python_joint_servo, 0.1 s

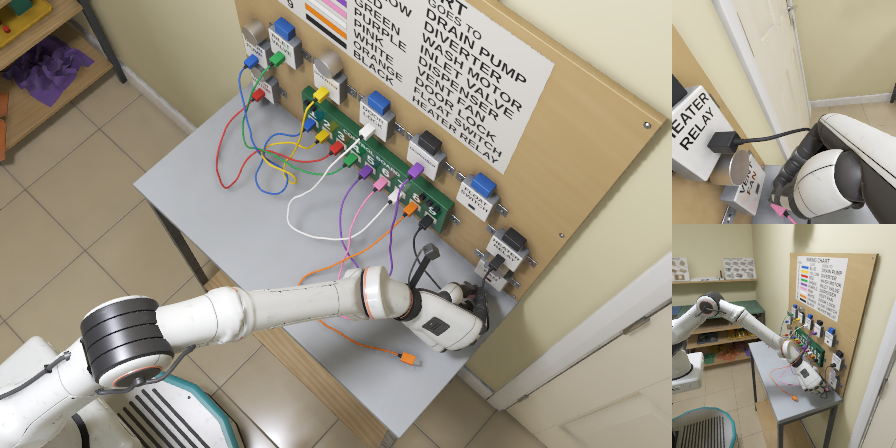R joints 24 45 83 114 -19 -21, 819 -373 70, 72 7 -69, -9 -98 -19, 0, tips 19 57 177, 23 74 178, 9 62 105, -14 57 94, -31 56 85. Torso joints 493. Base. Camera 362 -459 1368, 27 27 -92, 69 -72 -1
arm.servo_j([0.421, 0.785, 1.452, 1.987, -0.340, -0.358])
arm.gripper.move(0.000)
arm.move_thumb(0.019, 0.057, 0.177)
arm.move_index(0.023, 0.074, 0.178)
arm.move_middle(0.009, 0.062, 0.105)
arm.move_ring(-0.014, 0.057, 0.094)
arm.move_little(-0.031, 0.056, 0.085)
torso.move(0.493)
base.move(0.000, 0.000, 0.000)

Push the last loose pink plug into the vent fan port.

arm.servo_j([0.407, 0.785, 1.456, 1.973, -0.380, -0.303])
arm.move_thumb(0.021, 0.053, 0.176)
arm.move_index(0.022, 0.080, 0.178)
arm.move_middle(0.008, 0.062, 0.105)
arm.move_little(-0.030, 0.056, 0.085)
